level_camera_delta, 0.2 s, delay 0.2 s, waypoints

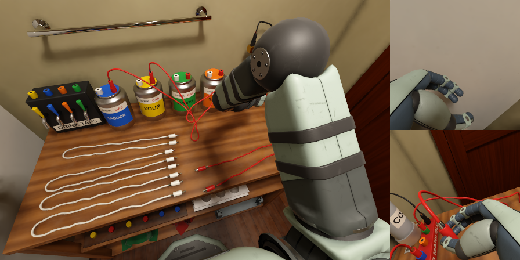R 232 402 536, 4 41 91, 97 22 -14, 10, tips 13 30 103, 20 53 105, 4 52 104, -8 37 47. L -607 408 215, -32 41 86, 89 -18 42, 27, tips 13 -20 104, 20 -59 105, 5 -59 106, -8 -34 55. Base. Head -16 50. Camera 583, 0 77 64, 100 0 0

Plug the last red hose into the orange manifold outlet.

R526499527513489492490t502519492i499490497m500491496r500499500 L501500501500500501501t499501500i500500500m500499499r500500500 B500500500
